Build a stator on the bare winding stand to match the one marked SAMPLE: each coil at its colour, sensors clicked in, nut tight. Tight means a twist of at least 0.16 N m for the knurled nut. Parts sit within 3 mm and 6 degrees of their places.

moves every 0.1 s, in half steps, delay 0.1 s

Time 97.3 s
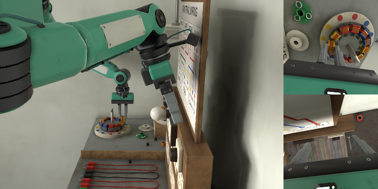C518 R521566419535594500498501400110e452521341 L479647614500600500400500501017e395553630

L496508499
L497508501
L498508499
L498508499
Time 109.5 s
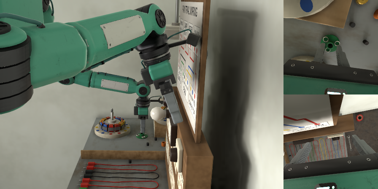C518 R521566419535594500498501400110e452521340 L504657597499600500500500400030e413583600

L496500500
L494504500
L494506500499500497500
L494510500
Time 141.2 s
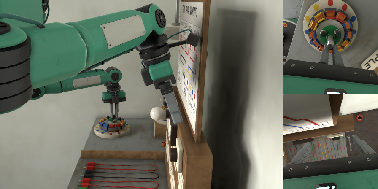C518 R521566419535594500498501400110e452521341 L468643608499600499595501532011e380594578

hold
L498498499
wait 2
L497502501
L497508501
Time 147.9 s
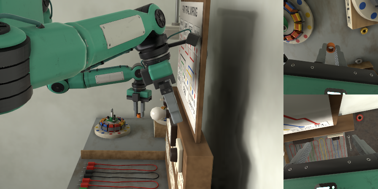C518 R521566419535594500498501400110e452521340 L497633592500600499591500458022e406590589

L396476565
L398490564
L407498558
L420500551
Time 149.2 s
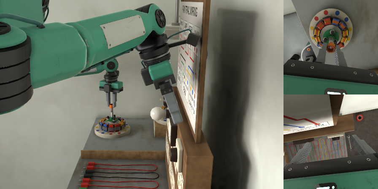C518 R521566419535594500498501400110e453521341 L464631614499600499591501459022e373582598

L500508500
L498508499
L498510499
L498510499
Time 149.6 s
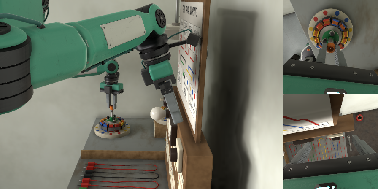C518 R521566419535594500498501400110e452521341 L464634614499600499591501459022e373583597

L498510499
L498510499
L498510499
L498510499
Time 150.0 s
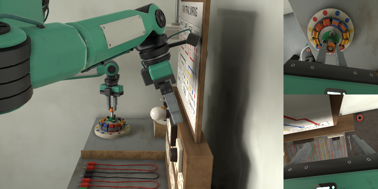C518 R521566419535594500498501400110e452521341 L465636614499600499591501459022e373583597

L498508499
L498506499
hold
hold
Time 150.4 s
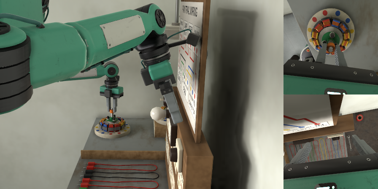C518 R521566419535594500498501400110e452521341 L464638614499600499591501459022e373583596

hold
L498516499
L498530499
L498526499
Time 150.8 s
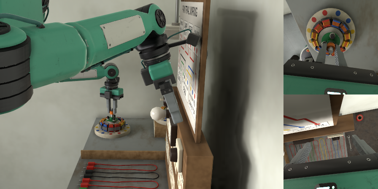C518 R521566419535594500498501400110e453521341 L464641614499600499591501459022e373584596

L498514499501500498510
L498504499501500498509
L498498499500500500500
L498498499
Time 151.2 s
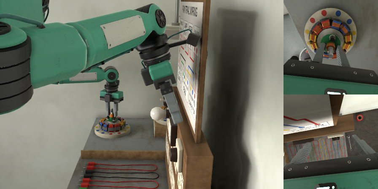C518 R521566419535594500498501400110e452521341 L465644614499600499591500459031e373584595

L498496499
L498484499
L498468499500500500512
L498446499
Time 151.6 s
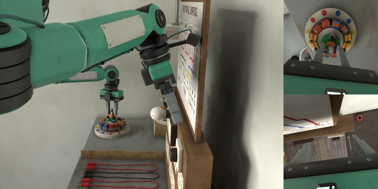C518 R521566419535594500498501400110e452521341 L465641614499600499591500459033e373584595

L501432496500504500500
L513444484503520499500
L530464467503540497500
L553482446505564498500
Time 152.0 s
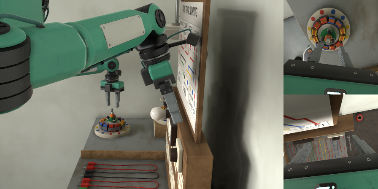C518 R521566419535594500498501400110e452521341 L467630611500600500586500449043e374582599

L574494426506586496500
L583498414505600493500
L587498409504604491500
L587500407500606489500
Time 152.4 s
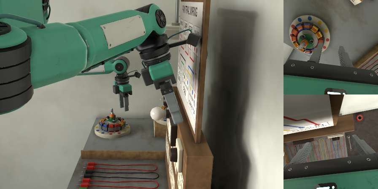C518 R522566419535594500498501400110e453521341 L484628595506600503535501406043e386578607

L587504407498606489500
L588520405497606490500
L587542403495606490500
L587570403493606491500
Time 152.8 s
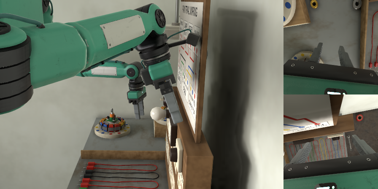C518 R521566419535594500498501400110e452521341 L504631574512599495456500410043e406576610

L584590404492604493500
L578592408490598494500
L570584418490588494500
L550558442493564495500
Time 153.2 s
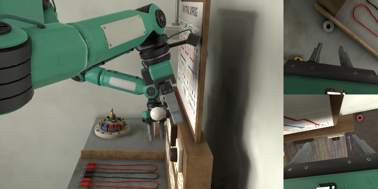C518 R522566419535594500498501400110e452521341 L522650554506598480406499466043e428579599

L529532464497540497500
L511514483499520497500
hold
L498498499
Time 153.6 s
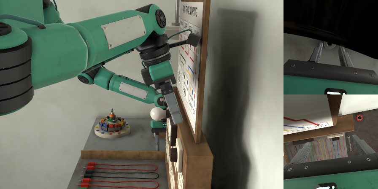C518 R521566418535594500498501400110e452521340 L528657547501597477400500493043e440579589

hold
L501500498
L501502496498498499500
L502504494
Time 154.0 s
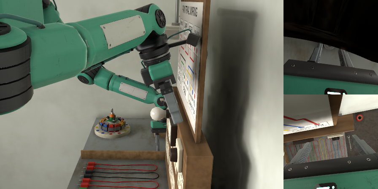C518 R521566419535594500498501400110e452521340 L528657546502597477400500492043e440579589

L501506496
L501508496
L501512498
L500516500
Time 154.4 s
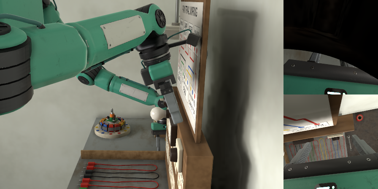C518 R521566419535594500498501400110e452521340 L529659545502597476400500492043e441580588

L498514499
L498510499
L498506499
L498502499500500500480
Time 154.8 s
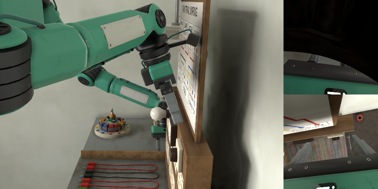C518 R521566419535594500498501400110e452521340 L529663545502597476400500492043e442580586

hold
hold
hold
L497496503
L493488508
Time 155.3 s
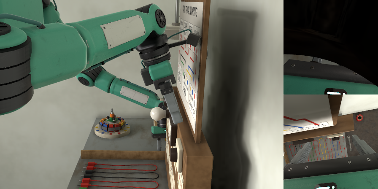C518 R521566419535594500498501400110e452521340 L529663545502597476400500492034e442580585

L485476516
L468456533
L447436554
L431414574497500501500
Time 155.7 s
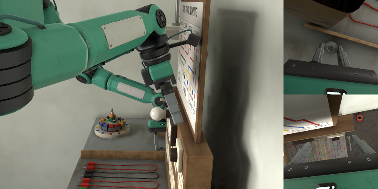C518 R522566418535594500498501400110e452521340 L524656551502597476400500492034e438579592

L420400585
L414404589e420446596
L412418590e419438587
L413440591
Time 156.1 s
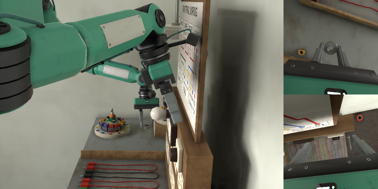C518 R521566419535594500498501400110e452521340 L507636570502597476400500491034e420570613

L416460590
L414480589
L414492589
L413498591
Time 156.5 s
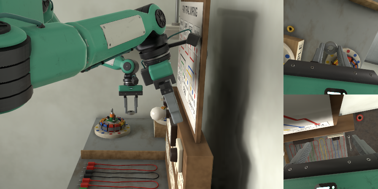C518 R521566419535594500498501400110e452521340 L488629590502597475400500491034e403552630

L417498588
L422498579e464408533
L432500570
L451506550
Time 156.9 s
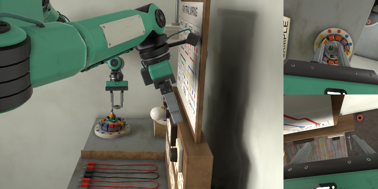C518 R521566419535594500498501400110e452521341 L470629609502597475400500491034e391531640

L470510527
L485506511
hold
hold
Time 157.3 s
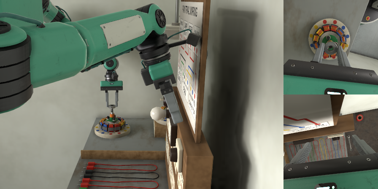C518 R521566419535594500498501400110e452521341 L465631615502597475400500491034e390523642

L496498499
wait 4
L497496497
hold
hold
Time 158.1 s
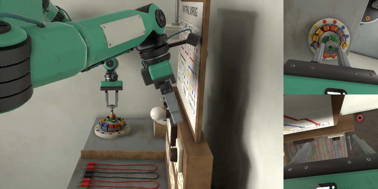C518 R521566419535594500498501400110e452521341 L465631615502597475400500491034e390523642

hold
L497500501
L497504501503500499500
L498506499
L498506499
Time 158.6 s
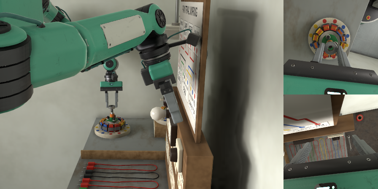C518 R521566419535594500498501400110e452521341 L465632615502597476400500491034e389523642

L498508499
L498510499
L498508499
L496508499
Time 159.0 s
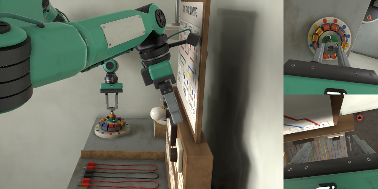C518 R521566419535594500498501400110e452521341 L465635615502597476400500491034e389526641

L496508499
L498508499
L498508499
L498508499
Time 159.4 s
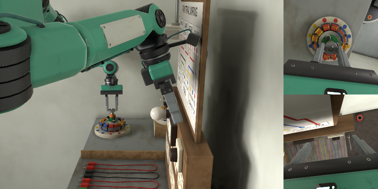C518 R521566419535594500498501400110e452521341 L465637615502597476400500491034e388529640

L498510499
L497512501
L497506501
hold
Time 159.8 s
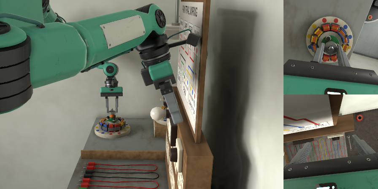C518 R521566419535594500498501400110e452521341 L465640614502597476400500491034e388532639

hold
L497498501502500501510
L497498501502500501508
hold
hold
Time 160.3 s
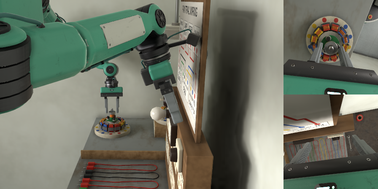C518 R521566419535594500498501400110e452521341 L465640615502597477400500491043e388532639

L496496499
L496484499
L499472497500498500493
L507456494500492500500
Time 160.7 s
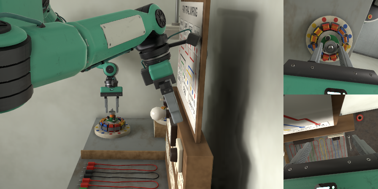C518 R521566419535594500498501400110e452521341 L465639615502597477400500491042e388531640

L516446491500480500500
L535456486504458501500
L553476480506438502500
L568490473506418502500
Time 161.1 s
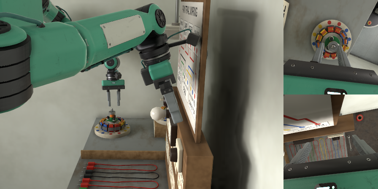C518 R521566419535594500498501400110e452521341 L469629613505598479404500473035e390523642

L578496470507406503500
L581496469507402505500
L581498467504402506500
L579498468504402506500
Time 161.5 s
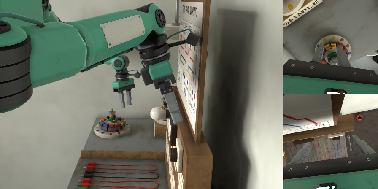C518 R521566419535594500498501400110e452521341 L486628607513599491442500419035e394542636

L579498468503400508500
L579498466502400507500
L578498466500400506500
L576504465497402507500
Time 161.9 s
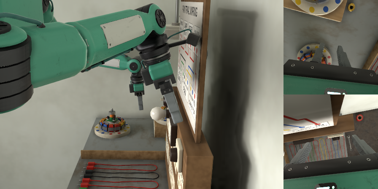C518 R521566419535594500498501400110e452521341 L504628600510600502513500401035e408564621

L578512466495402507500
L578530466496402505500
L573550466495406502500
L563576471495420502500
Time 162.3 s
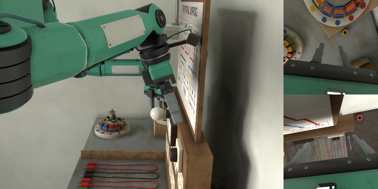C518 R521566419535594500498501400110e452521341 L522631592501600503577501437035e427577602

L547592478496436500500
L527590487498462499500
L510578497501482498500
L501554503
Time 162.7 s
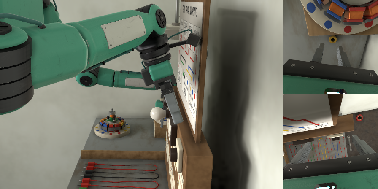C518 R522566418535594500498501400110e452521340 L533649586498600499598502479035e441581585

L497532503
L497514503499500497500
hold
hold
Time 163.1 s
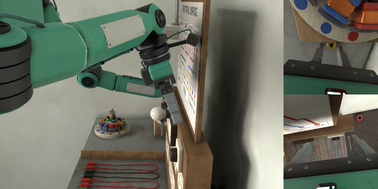C518 R521566419535594500498501400110e452521340 L534658586499600499598501482035e443581582

hold
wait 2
L499498502
hold
hold
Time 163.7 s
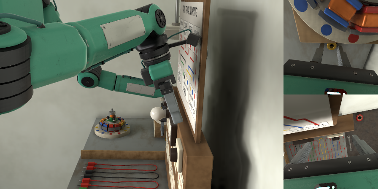C518 R521566419535594500498501400110e452521340 L534658586499600499598501482035e443581582

hold
L499500497
L500502496
L500506496
L501508496
L501512498
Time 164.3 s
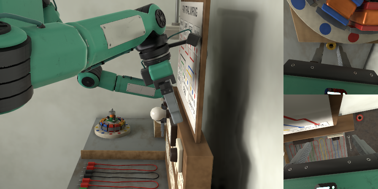C518 R521566419535594500498501400110e452521340 L534659585499600499598501482035e443581581

L498514499
L497514501
L497512501
L498506499
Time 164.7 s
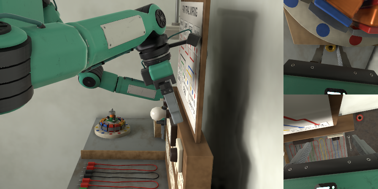C518 R521566419535594500498501400110e452521340 L535662585499600499598501482035e445581580

L496502499500500500480
hold
hold
hold
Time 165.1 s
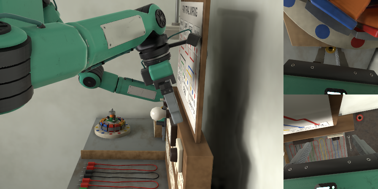C518 R521566419535594500498501400110e452521340 L535663585499600499598501482026e445581580

L497496501
L497488501
L498476499
L496458500500498500500
L487436506500494500500
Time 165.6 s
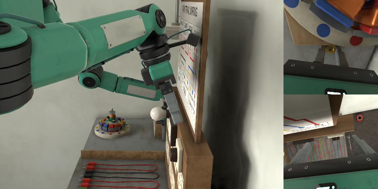C518 R521566419535594500498501400110e452521340 L535661585499600499598501482026e444581580

L467414513500484500500
L443402521500472500500
L417404532500460500500e420512546
L397416539499452502500
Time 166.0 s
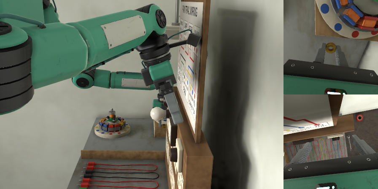C518 R522566419535594500498501400110e452521340 L528644588500600500600500495026e433584587

L388438545499446502500
L386458546499444502500
L387478544499444502500
L387492544499444502500
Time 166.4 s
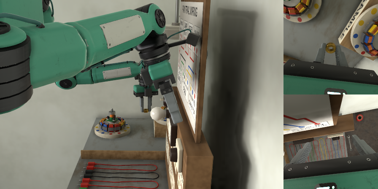C518 R521566419535594500498501400110e452521340 L504630598500600500594500534026e411587594

L387498544500444500500
L387500544500444500500e407508479
L396500541499448502500
L411502536501456503500
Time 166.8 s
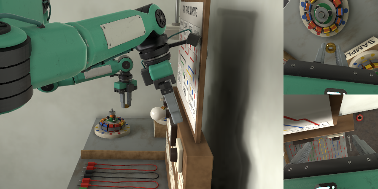C518 R521566419535594500498501400110e452521340 L480629608500600499572501570026e389590590

L435510524502468501500
L460514515500480500500
L483510506
L495502502
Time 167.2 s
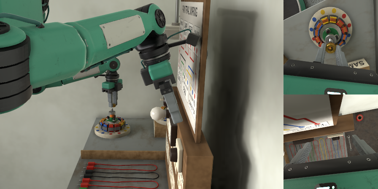C518 R521566419535594500498501400110e452521341 L465631613499600499552501585026e378591585

hold
hold
hold
L496502499
L496506499
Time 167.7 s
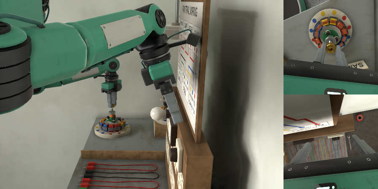C518 R521566419535594500498501400110e452521341 L465631614499600499551501586026e378591585

L496508499
L497508501
L497508501
L498510499
